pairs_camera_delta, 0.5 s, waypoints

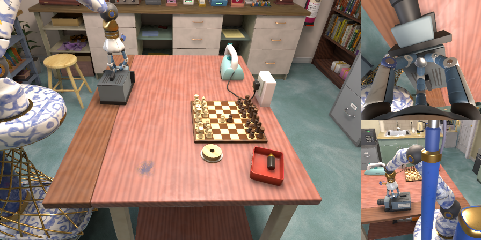R -300 -245 1164, -3 79 61, 67 47 -58, 20, tips 0 -18 146, 15 8 146, -16 9 146. Base. Camera 637, 2 -79 -61

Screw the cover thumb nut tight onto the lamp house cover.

position x=-1 y=+0 z=-1 rotation rx=-1.2 ry=+26.3 rz=+20.3 grip=-15 thumb thumb_x=+0 thumb_y=+23 thumb_z=-13 index index_x=-32 index_y=-11 index_z=-21 middle middle_x=+27 middle_y=-20 middle_z=-22 | base forward=+0 left=+0 turn_left=+0.0
